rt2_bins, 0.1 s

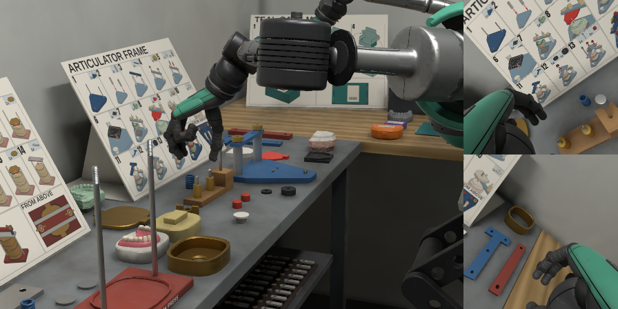R 521 -428 174, 1 -1 -100, 100 -1 1, 30, tips 15 24 124, 24 69 125, 6 70 125, -10 40 66, -22 39 59. L 551 130 101, 0 0 -100, -100 2 0, 49, tips 15 -15 124, 24 -79 125, 6 -79 125, -10 -40 66, -22 -40 59. Base. Camera -33 1378 479, 37 -89 -27, -93 -38 -1

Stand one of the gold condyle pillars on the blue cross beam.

0 128 128 128 128 128 128 173 128 128 128 128 128 128 128 128 128 128 128 128 128 128 128 128 128 124 128 128 128 131 128 125 128 128 129 128 128 130 128 128 128 128 128 128 128 128 128 128
